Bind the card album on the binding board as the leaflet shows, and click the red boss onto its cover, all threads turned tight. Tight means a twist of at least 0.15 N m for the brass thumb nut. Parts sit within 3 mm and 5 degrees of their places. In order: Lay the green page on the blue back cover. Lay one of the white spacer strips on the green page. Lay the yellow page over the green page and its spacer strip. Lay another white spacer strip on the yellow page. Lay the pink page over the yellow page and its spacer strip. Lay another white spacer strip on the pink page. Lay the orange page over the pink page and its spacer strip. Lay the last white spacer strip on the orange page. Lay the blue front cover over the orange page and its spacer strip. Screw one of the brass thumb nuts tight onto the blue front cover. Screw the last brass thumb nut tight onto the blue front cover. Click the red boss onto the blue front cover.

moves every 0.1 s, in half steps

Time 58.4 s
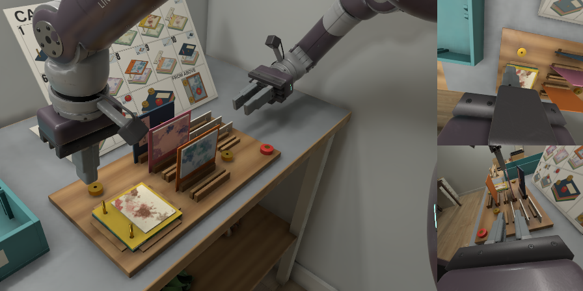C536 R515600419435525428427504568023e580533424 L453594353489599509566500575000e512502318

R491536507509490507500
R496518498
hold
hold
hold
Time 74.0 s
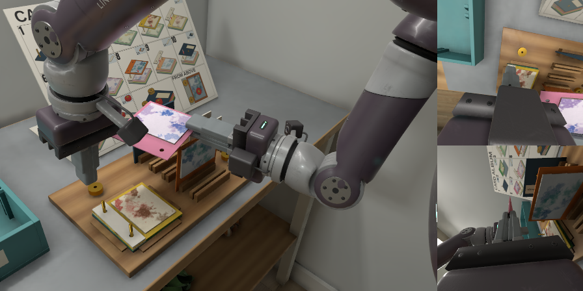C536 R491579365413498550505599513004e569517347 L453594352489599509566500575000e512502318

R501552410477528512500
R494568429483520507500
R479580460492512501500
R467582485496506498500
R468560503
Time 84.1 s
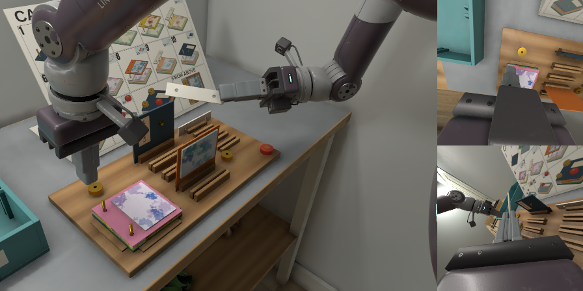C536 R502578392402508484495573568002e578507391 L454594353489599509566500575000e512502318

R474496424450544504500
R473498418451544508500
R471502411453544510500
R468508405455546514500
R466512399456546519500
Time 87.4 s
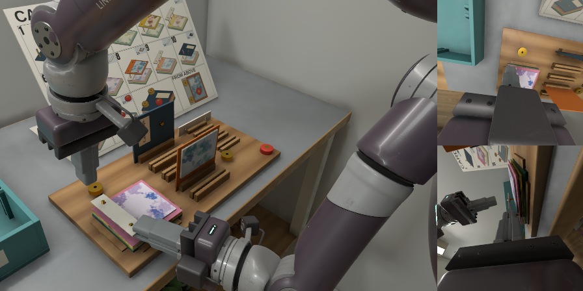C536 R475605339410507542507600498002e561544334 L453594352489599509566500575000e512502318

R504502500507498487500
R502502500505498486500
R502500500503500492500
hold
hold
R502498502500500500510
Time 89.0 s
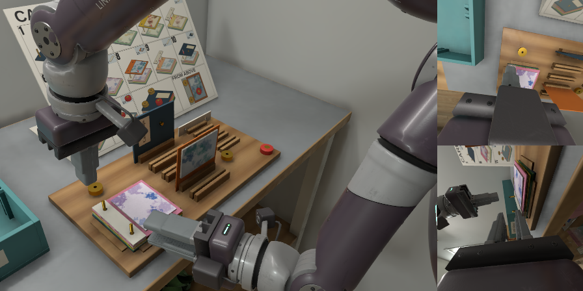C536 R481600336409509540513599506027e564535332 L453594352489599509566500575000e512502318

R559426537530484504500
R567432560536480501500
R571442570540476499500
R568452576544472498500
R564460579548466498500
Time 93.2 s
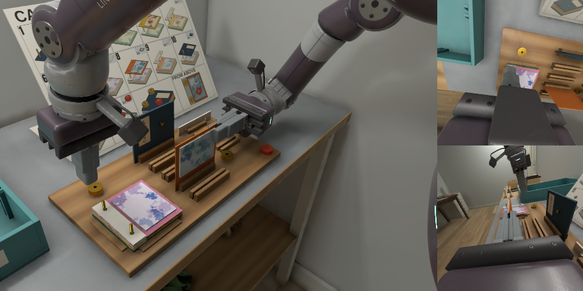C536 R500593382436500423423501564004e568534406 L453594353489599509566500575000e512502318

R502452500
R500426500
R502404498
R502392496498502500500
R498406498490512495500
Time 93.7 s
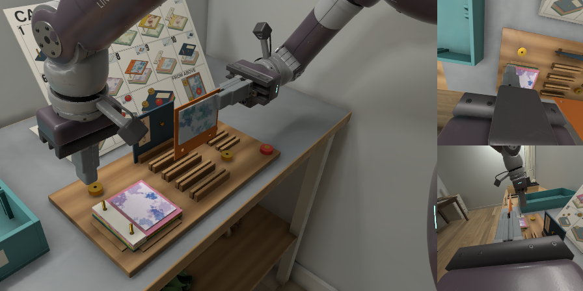C536 R500573383434501424424500566004e572517402 L453594353489599509566500575000e512502318

R494434500479524488500
R488466503469536481500
R486488505464544475500
R486500503460548475500
R486504501458550477500
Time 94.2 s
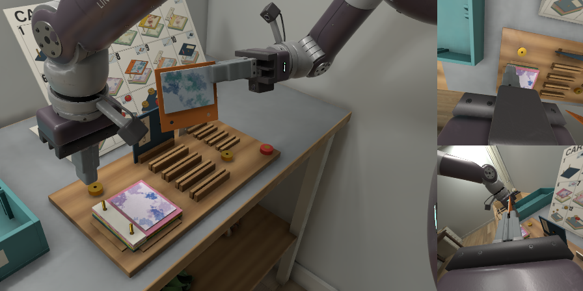C536 R496564384413498451453532582004e578506394 L453594353489599509566500575000e512502318

R488510497453548482500
R491514493451546488500
R491516493448546492500
R491516491448546494500
R491518483448546498500
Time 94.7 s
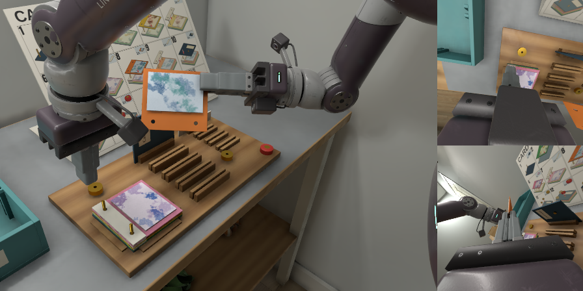C536 R493568383400497495494572569004e575505380 L453594353489599509566500575000e512502318

R492522475448544504500
R492524469449544508500
R493526463449544512500
R496528452451542514500
R497530438457540515500
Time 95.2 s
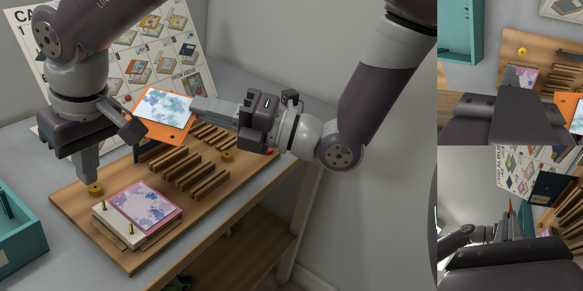C536 R491576374407497536508596528004e570512358 L453594352489599509566500575000e512502318

R501532418463538515500
R504536402469534516500
R501552408477526510500
R496568429483520507500
R483580461490514503500
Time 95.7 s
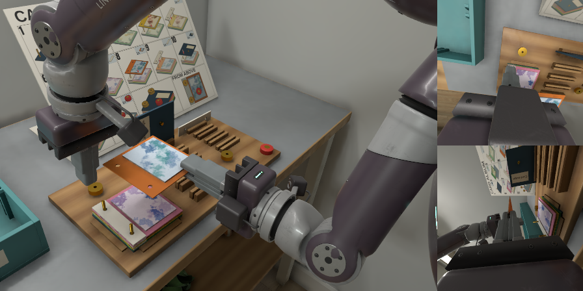C536 R491589352422499562500600501004e566529335 L453594352489599509566500575000e512502318

R471582486496508500500
R472560504
R479530510
R489510509
hold
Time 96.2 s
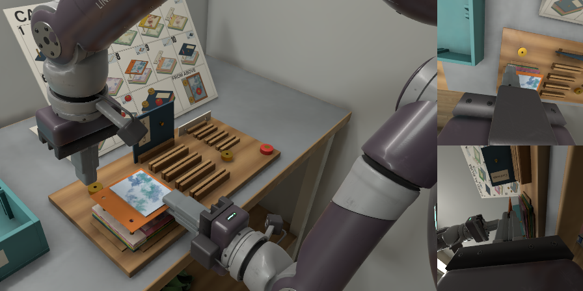C536 R484602351424501565501600500004e562544333 L453594352489599509566500575000e512502318

hold
hold
hold
R500500502
hold
R502502500
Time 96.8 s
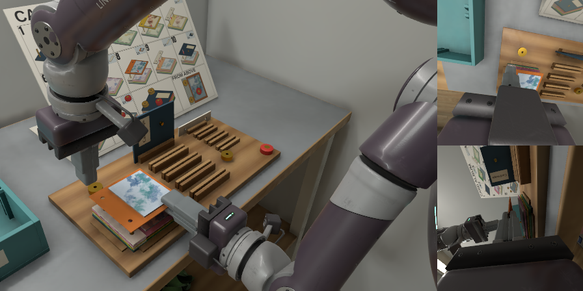C536 R484603351424501565501600500004e561545333 L453594352489599509566500575000e512502318

R502504500
R502504500500498498500
R502502502500498494500
R504502502501500488500
R502500500503500486500
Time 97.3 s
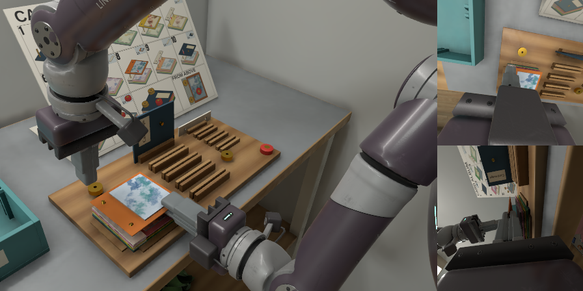C536 R484604351424505564507600500004e561544333 L453594352489599509566500575000e512502318

R502500500503500486500
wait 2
R502498500
hold
R502498500500500500510
R502498500500500500506
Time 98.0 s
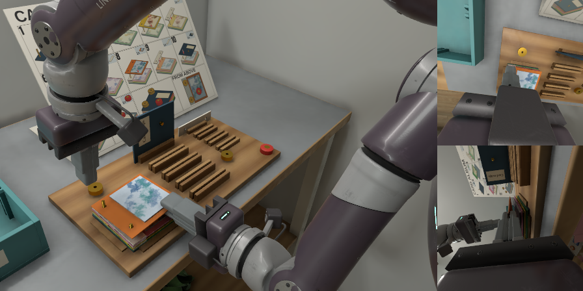C536 R484604351424508565512599502004e561542333 L453594352489599509566500575000e512502318

hold
hold
hold
R504496500
R508496497
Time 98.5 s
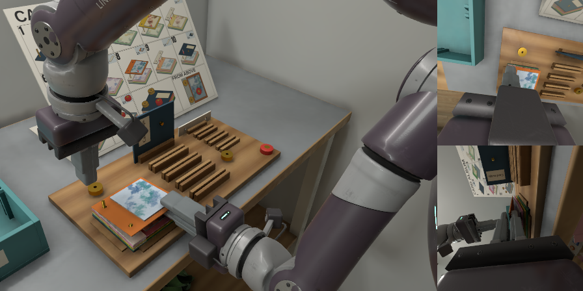C536 R484604351424508565512599502010e561542333 L453594352489599509566500575000e512502318

R517494489
R527486484502496500513
R537460487508488501500
R543432495516480501500
R543424512526470496500
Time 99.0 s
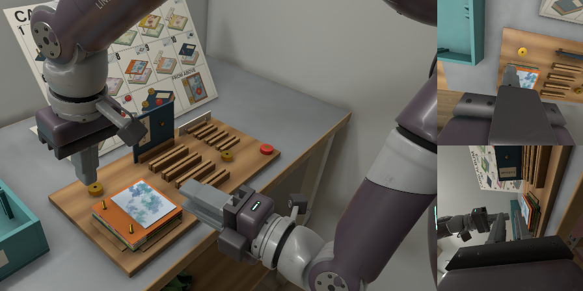C536 R492594348417504556512599511023e566532332 L453594352489599509566500575000e512502318

R542428523537462491500
R541438533543456489500
R543450542547452490500
R546462552549450492500
R547472560549450494500
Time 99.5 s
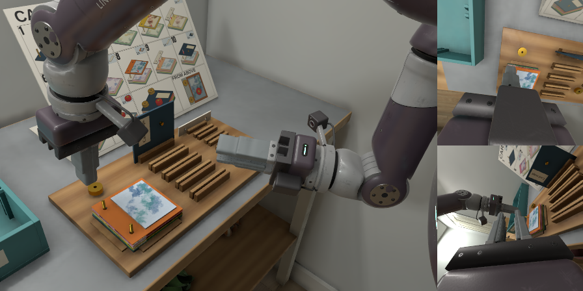C536 R503581359401499515507584554023e571514350 L453594352489599509566500575000e512502318

R545480568546450496500
R542488576546452498500e516480650
R535500589546454500500e529494659
R526512600546456500500e538504650 Le500500500
R521520610544458500500
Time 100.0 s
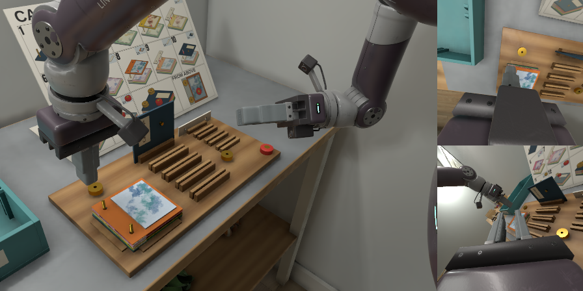C536 R512581381404503473479556580023e577510388 L453594352489599509566500575000e512502318

R519524614544458500500
R513528611544460500500
R503530609542462501500
R486532605538464503500
R470536602534466505500
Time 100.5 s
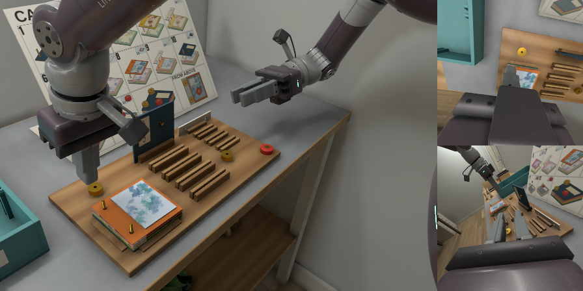C536 R511589411419516443447524582023e582519414 L454594353489599509566500575000e512502318

R460538599532466507500
R458538593529466508500
R464544573525472508500
R472550548521478508500
R482542519513484507500
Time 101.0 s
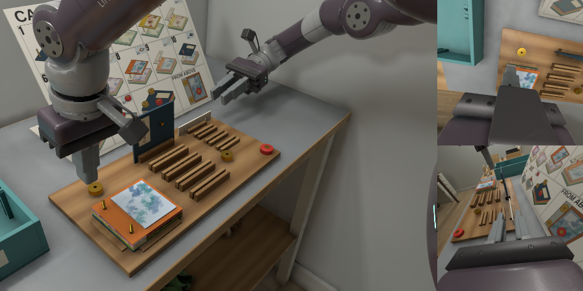C536 R502602432436526428425502567023e575545427 L453594353489599509566500575000e512502318

R490532499505490506500
R495516494
hold
hold
hold
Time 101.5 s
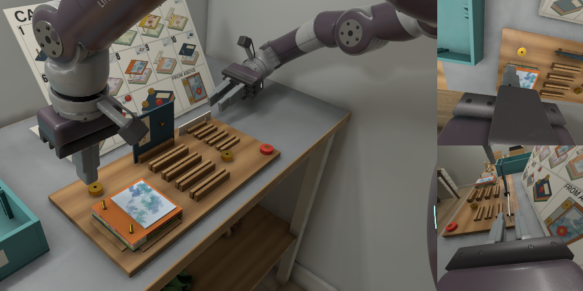C536 R501605431438526426424500565023e573554428 L454594353489599509566500575000e512502318

hold
R500498496
R500498494
R499498492
R500496494502500500500
hold
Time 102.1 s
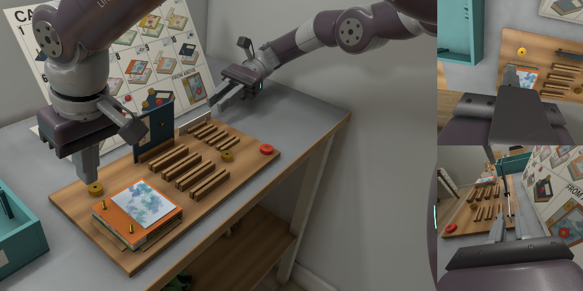C536 R501605431437526427424499565023e573553427 L453594353489599509566500575000e512502318

hold
hold
R495510490
R489520481
R486516479
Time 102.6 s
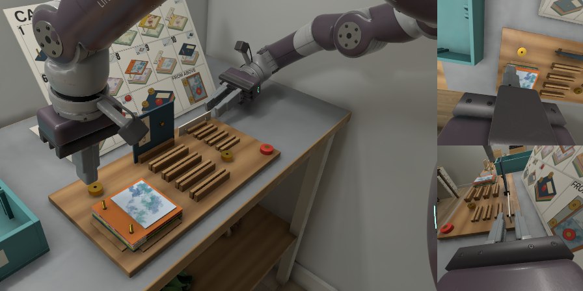C536 R499608428438526426424499565023e572554426 L453594353489599509566500575000e512502318

R487508481
R493502487
hold
hold
R502498498500500500478
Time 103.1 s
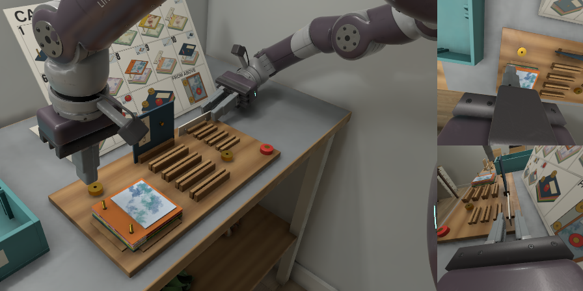C536 R498609427438526427424499565022e571555425 L453594353489599509566500575000e512502318

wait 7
R502496500
hold
hold
hold
R502490500
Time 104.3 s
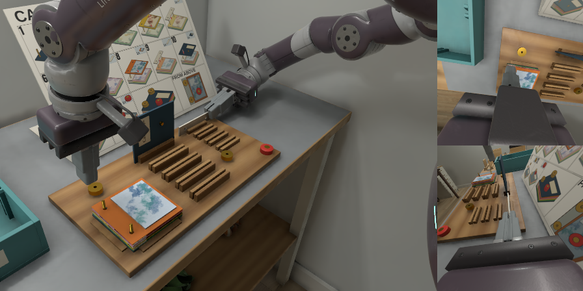C536 R498609427438527426423500564002e571555425 L453594353489599509566500575000e512502318

R502478498
R502454496498502500500
R505434492494506500500
R514422481485518493500
R521420470473530488500
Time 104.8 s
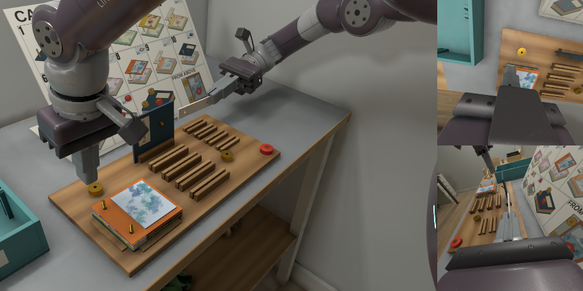C536 R499596425433524430429505570002e573540424 L453594353489599509566500575000e512502318

R523426458463540483500
R520436447457544483500
R511452435455544484500
R502466428453546486500
R496474423451546486500
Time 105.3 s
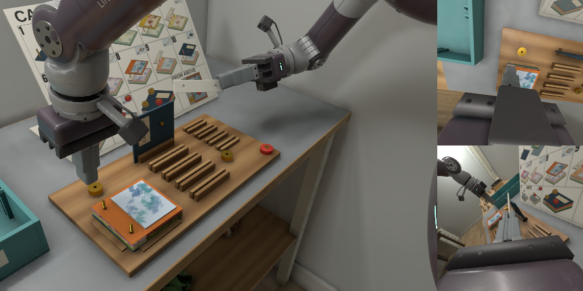C536 R502581411411514456465543583002e580515409 L454594353489599509566500575000e512502318

R494478421451544488500
R488484419450544494500
R485490417450544500500
R481494416450544504500e463498409 Le498502498
R479498418449544506500
